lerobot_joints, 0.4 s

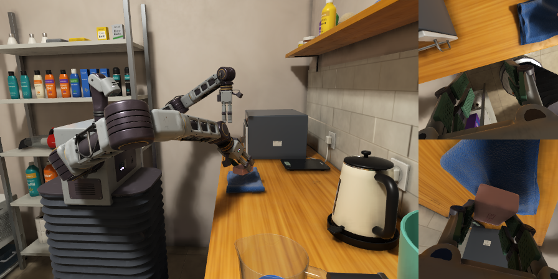R joints -61 146 66 108 -90 34 -152, 608 49 102, 45 55 -70, -78 63 -1, 53. L joints 118 58 -88 92 -73 115 -141, 533 343 258, 0 -1 -100, 1 -100 1, 66. Torso joints 234. Camera 565 -1004 434, -9 97 -21, 100 9 -3
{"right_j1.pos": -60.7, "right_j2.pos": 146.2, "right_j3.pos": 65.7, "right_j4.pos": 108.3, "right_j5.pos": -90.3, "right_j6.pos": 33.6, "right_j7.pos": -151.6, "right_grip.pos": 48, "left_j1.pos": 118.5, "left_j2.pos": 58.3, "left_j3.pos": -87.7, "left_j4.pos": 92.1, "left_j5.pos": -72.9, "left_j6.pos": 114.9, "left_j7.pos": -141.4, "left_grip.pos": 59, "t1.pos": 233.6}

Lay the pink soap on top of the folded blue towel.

{"right_j1.pos": -60.5, "right_j2.pos": 146.1, "right_j3.pos": 66.1, "right_j4.pos": 108.2, "right_j5.pos": -89.7, "right_j6.pos": 34.0, "right_j7.pos": -152.0, "right_grip.pos": 41, "left_j1.pos": 125.8, "left_j2.pos": 56.0, "left_j3.pos": -93.8, "left_j4.pos": 88.4, "left_j5.pos": -69.6, "left_j6.pos": 115.4, "left_j7.pos": -143.0, "left_grip.pos": 58, "t1.pos": 201.6}
